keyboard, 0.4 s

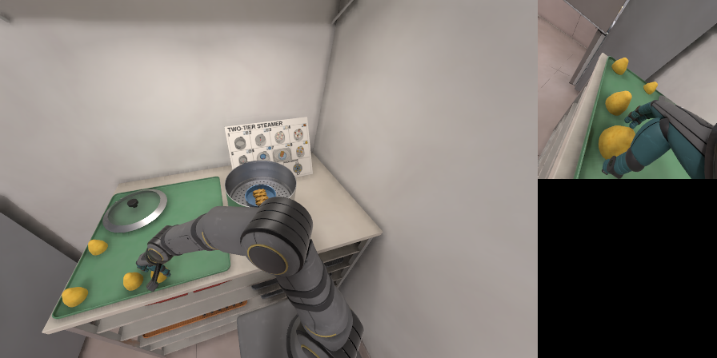R -347 580 239, 0 100 0, -97 0 24, 62, tips 13 2 105, 18 77 106, 3 76 106. Base. Camera 618, 0 65 76, 100 0 0

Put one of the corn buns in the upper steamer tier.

> f6 x1 index 0 -1 0 middle 0 -1 0
